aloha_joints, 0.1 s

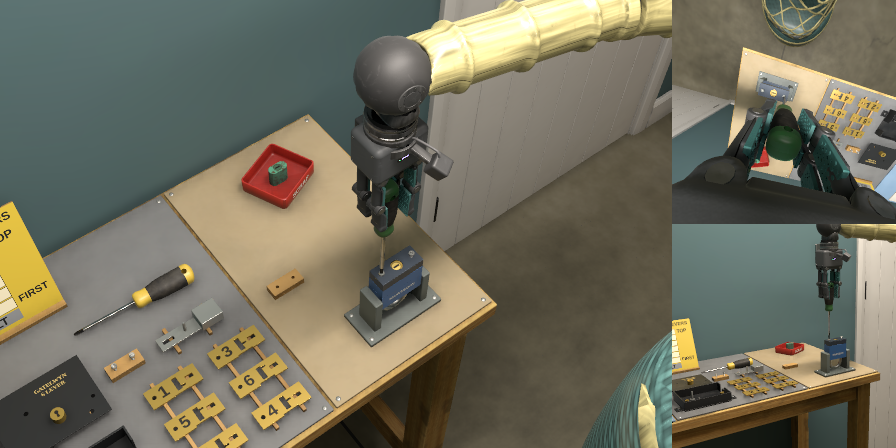R joints 106 5 99 104 -72 -96 -98, 513 239 294, 1 -1 -100, -32 95 -1, 31. Torso joints 611. Camera -180 530 1262, 57 -18 -80, -31 -95 0
[1.854, 0.091, 1.729, 1.815, -1.255, -1.683, -1.704, 0.28, 0.611]

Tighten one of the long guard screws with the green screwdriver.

[1.876, 0.094, 1.702, 1.814, -1.238, -1.656, -1.431, 0.15, 0.611]
